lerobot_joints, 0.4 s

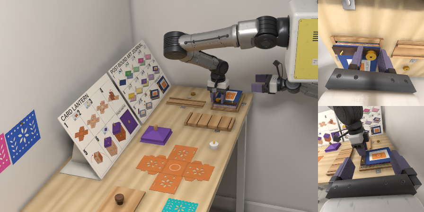R joints 16 2 -67 93 57 -15 139, 323 250 950, 21 97 -6, 98 -21 0, 94. L joints 31 80 -74 117 59 -58 -153, 303 429 871, 0 0 -100, 31 95 0, 40. Torso joints 446. Base. Camera -1720 342 1937, 86 16 -47, 15 -99 -6
{"right_j1.pos": 16.0, "right_j2.pos": 1.8, "right_j3.pos": -66.5, "right_j4.pos": 93.2, "right_j5.pos": 56.6, "right_j6.pos": -15.1, "right_j7.pos": 139.0, "right_grip.pos": 100, "left_j1.pos": 30.9, "left_j2.pos": 80.4, "left_j3.pos": -73.9, "left_j4.pos": 117.5, "left_j5.pos": 59.1, "left_j6.pos": -58.2, "left_j7.pos": -153.5, "left_grip.pos": 43, "t1.pos": 446.2, "forward.pos": 0.0, "left.pos": 0.0, "turn_left.pos": 0.0}

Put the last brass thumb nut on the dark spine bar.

{"right_j1.pos": 16.0, "right_j2.pos": 1.8, "right_j3.pos": -66.5, "right_j4.pos": 93.2, "right_j5.pos": 56.6, "right_j6.pos": -15.2, "right_j7.pos": 139.0, "right_grip.pos": 100, "left_j1.pos": 32.6, "left_j2.pos": 82.5, "left_j3.pos": -71.6, "left_j4.pos": 117.8, "left_j5.pos": 63.5, "left_j6.pos": -60.1, "left_j7.pos": -148.8, "left_grip.pos": 49, "t1.pos": 446.2, "forward.pos": 0.0, "left.pos": 0.0, "turn_left.pos": 0.0}
